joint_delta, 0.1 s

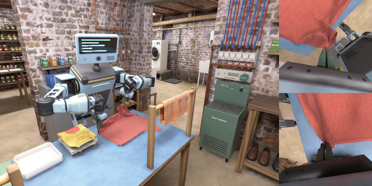R joints 115 47 -93 122 95 -89 -24, 388 -186 877, -16 1 -99, 98 15 -16, 5. L joints 113 33 -77 119 117 -101 32, 323 109 965, -43 0 -90, -77 -52 37, 3. Torso joints 386. Base. Camera 1307 -733 1478, -65 69 -32, 73 69 1

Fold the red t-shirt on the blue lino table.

R499485500466515491481501 L530500471441500496438497 T501 B500500500
